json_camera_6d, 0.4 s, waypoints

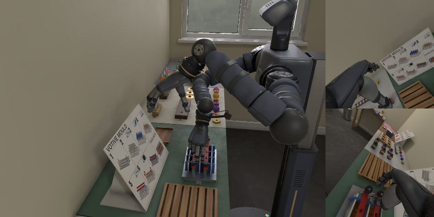R 166 207 1229, 1 91 41, -33 39 -86, 32, tips 15 23 124, 24 70 126, 6 70 125, -10 41 65, -22 40 59. L 21 -2 943, 1 91 41, 98 6 -16, 96, tips 15 12 123, 21 -106 124, 4 -106 125, -13 -107 122, -28 -104 102. Base. Camera 813, -1 -91 -41
{"right": {"position": [0.166, 0.207, 1.229], "rotation": [0.943, 0.132, -0.307, -0.334, 0.392, -0.857], "gripper": 0.032, "thumb": [0.015, 0.023, 0.124], "index": [0.024, 0.070, 0.126], "middle": [0.006, 0.070, 0.125], "ring": [-0.010, 0.041, 0.065], "little": [-0.022, 0.040, 0.059]}, "left": {"position": [0.021, -0.002, 0.943], "rotation": [0.173, -0.407, 0.897, 0.985, 0.065, -0.160], "gripper": 0.096, "thumb": [0.015, 0.012, 0.123], "index": [0.021, -0.106, 0.124], "middle": [0.004, -0.106, 0.125], "ring": [-0.013, -0.107, 0.122], "little": [-0.028, -0.104, 0.102]}, "base": [0.000, 0.000, 0.000]}

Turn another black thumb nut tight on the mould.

{"right": {"position": [0.180, 0.213, 1.227], "rotation": [0.955, -0.131, 0.266, 0.297, 0.391, -0.871], "gripper": 0.032, "thumb": [0.015, 0.023, 0.124], "index": [0.024, 0.070, 0.126], "middle": [0.006, 0.071, 0.125], "ring": [-0.010, 0.041, 0.065], "little": [-0.021, 0.040, 0.058]}, "left": {"position": [0.021, -0.002, 0.943], "rotation": [0.173, -0.407, 0.897, 0.985, 0.064, -0.161], "gripper": 0.096, "thumb": [0.015, 0.012, 0.123], "index": [0.021, -0.106, 0.124], "middle": [0.004, -0.106, 0.125], "ring": [-0.013, -0.107, 0.122], "little": [-0.028, -0.104, 0.102]}, "base": [0.000, 0.000, -0.001]}
